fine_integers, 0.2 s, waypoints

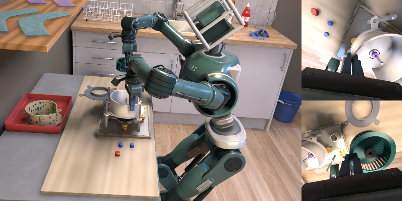R 403 -183 224, -1 0 -100, 0 -100 0, 9. L 367 105 141, -1 -1 -100, 26 -97 0, 5. Base. Camera 389 1326 800, -7 -89 -45, -99 3 9
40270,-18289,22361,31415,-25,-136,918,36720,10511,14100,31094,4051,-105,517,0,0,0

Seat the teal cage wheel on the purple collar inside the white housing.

40262,-18283,22390,31402,-23,-135,0,36719,10505,14099,31095,4051,-104,2117,9,-2,-2
